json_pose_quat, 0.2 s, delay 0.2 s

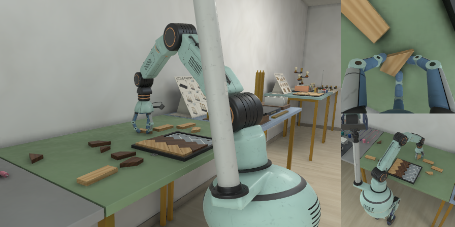R 523 -191 817, 1 -4 -100, -33 94 -4, 46, tips 0 -37 147, 23 16 145, -23 16 145. Base. Camera -373 793 1130, 59 -79 -17, -80 -60 2
{"arm": {"position": [0.523, -0.191, 0.817], "rotation": [0.003, -0.168, 0.986, -0.020], "gripper": 0.046, "thumb": [0.000, -0.037, 0.147], "index": [0.023, 0.016, 0.145], "middle": [-0.023, 0.016, 0.145]}, "base": [0.000, 0.000, 0.000]}

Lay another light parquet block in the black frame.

{"arm": {"position": [0.520, -0.190, 0.846], "rotation": [0.006, -0.134, 0.991, -0.015], "gripper": 0.029, "thumb": [0.000, -0.026, 0.145], "index": [0.016, 0.009, 0.142], "middle": [-0.017, 0.009, 0.142]}}
